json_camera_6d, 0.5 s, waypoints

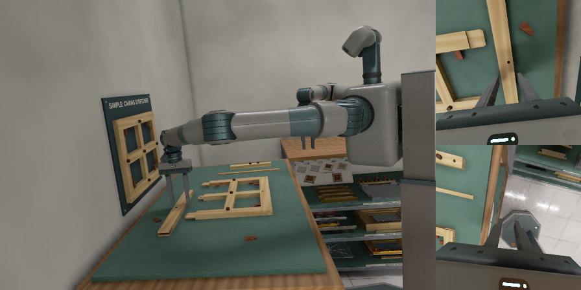R 457 8 1601, 11 98 18, 99 -11 -5, 33. L -154 226 1299, 12 98 17, -99 10 14, 52. Base. Camera 1314, -12 -98 -17
{"right": {"position": [0.457, 0.008, 1.601], "rotation": [0.034, -0.183, 0.983, 0.993, -0.105, -0.054], "gripper": 0.033}, "left": {"position": [-0.154, 0.226, 1.299], "rotation": [-0.117, 0.185, -0.976, -0.986, 0.099, 0.137], "gripper": 0.052}, "base": [0.000, 0.000, 0.000]}

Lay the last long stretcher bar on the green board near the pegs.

{"right": {"position": [0.457, 0.008, 1.601], "rotation": [0.034, -0.181, 0.983, 0.993, -0.104, -0.054], "gripper": 0.033}, "left": {"position": [-0.152, 0.234, 1.300], "rotation": [-0.117, 0.185, -0.976, -0.986, 0.097, 0.137], "gripper": 0.052}, "base": [0.000, 0.000, 0.000]}
